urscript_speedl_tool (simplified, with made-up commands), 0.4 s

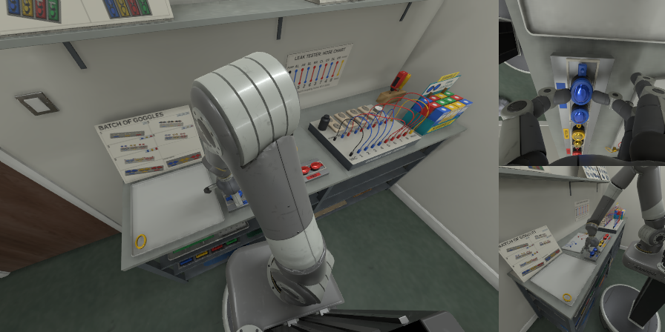R -64 722 411, 14 98 10, -40 -3 92, 33, tips 0 -30 158, 30 95 176, 0 27 160, -30 95 176. Base. Camera 1593, 0 78 62, 100 0 0

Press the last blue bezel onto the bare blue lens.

speedl(in_tool([0.006, 0.001, -0.008, 0.00, 0.00, -0.01]), a=5)
rq_move(191)
set_thumb([0.000, -0.030, 0.010])
set_index([0.000, 0.000, 0.000])
set_middle([0.000, 0.046, 0.017])
set_ring([0.000, 0.000, 0.000])
set_base([0.000, 0.000, 0.000])
